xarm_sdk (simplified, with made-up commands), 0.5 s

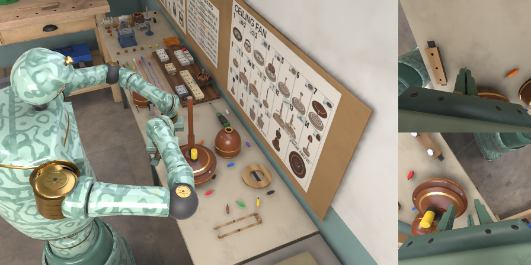R 413 -9 144, 10 25 -96, -93 37 0, 45. L 492 167 39, 0 -1 -100, 94 -34 1, 2. Base. Camera 212 -854 1103, 27 67 -70, 93 -38 -1
right.set_servo_cartesian([413.4, -8.8, 143.9, 179.8, 15.7, -112.0])
right.set_gripper_position(345)
left.set_servo_cartesian([491.9, 166.9, 38.5, 179.7, 0.3, 69.8])
left.set_gripper_position(15)
base.move(0.0, 0.0, 0.0)

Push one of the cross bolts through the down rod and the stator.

right.set_servo_cartesian([413.7, -129.7, 111.0, 179.6, 3.9, -118.2])
left.set_servo_cartesian([491.9, 166.8, 50.5, 179.8, 0.3, 69.9])
left.set_gripper_position(1)
